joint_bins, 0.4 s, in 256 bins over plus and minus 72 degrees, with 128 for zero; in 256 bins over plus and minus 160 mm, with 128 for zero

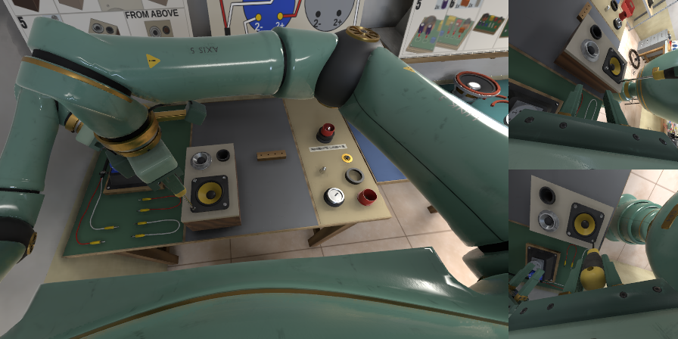R joints 93 -13 -82 94 -134 122 120, 304 136 279, 0 -1 -100, -83 -55 0, 31. L joints 38 38 -14 83 150 -144 -164, 445 267 186, -25 -70 -67, -83 -20 52, 40. Torso joints 359. Base. Head -5 59. Camera 126 -5 597, 51 -4 -86, -9 -100 0

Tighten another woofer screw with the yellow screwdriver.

139 128 119 127 147 111 45 2 128 128 128 128 128 128 128 92 128 128 128 128 128 128
